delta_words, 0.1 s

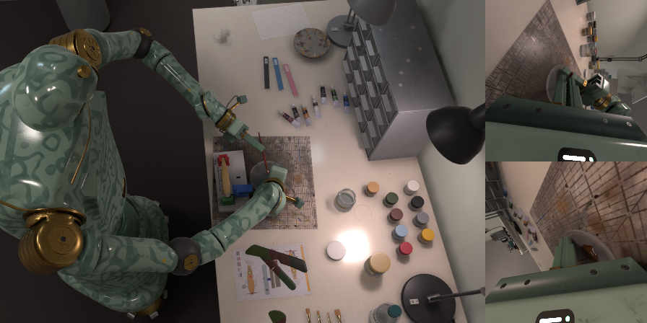R 156 1337 611, 23 67 70, -21 74 -64, 0. L 91 1286 672, 78 44 -44, 15 -82 -55, 4. Base. Camera 1354, 3 90 44, 100 -3 0

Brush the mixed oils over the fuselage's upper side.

R left 1 down 8 tipnear 1 L left 8 down 1 near 12 tipaway 0 close 4
